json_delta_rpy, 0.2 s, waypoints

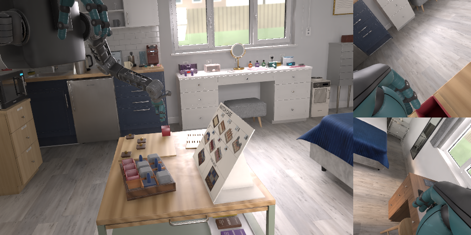R 598 -448 606, 0 0 -100, 100 0 0, 96, tips 15 -12 123, 21 106 124, 4 106 125, -13 107 122. L 233 527 107, 6 -11 -99, 37 -92 12, 13, tips 15 -33 124, 24 -61 125, 6 -61 126, -10 -40 66. Base. Camera 1032 -936 590, -42 87 -28, 91 41 -7

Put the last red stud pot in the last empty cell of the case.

{"right": {"position": {"x": 0.0, "y": 0.0, "z": 0.1}, "rotation": {"roll": -0.1, "pitch": -0.1, "yaw": -0.1}, "thumb": {"thumb_x": -0.1, "thumb_y": 0.0, "thumb_z": 0.0}}, "left": {"position": {"x": -2.7, "y": 29.5, "z": -18.0}, "rotation": {"roll": -1.1, "pitch": 0.1, "yaw": 6.3}, "grip": 0.14, "thumb": {"thumb_x": 0.0, "thumb_y": -0.1, "thumb_z": 0.0}, "index": {"index_x": 0.5, "index_y": -0.7, "index_z": -0.4}, "middle": {"middle_x": 0.0, "middle_y": -0.5, "middle_z": 0.2}, "ring": {"ring_x": 0.0, "ring_y": 0.0, "ring_z": 0.1}}, "base": {"forward": 0.0, "left": 0.1, "turn_left": 0.0}}
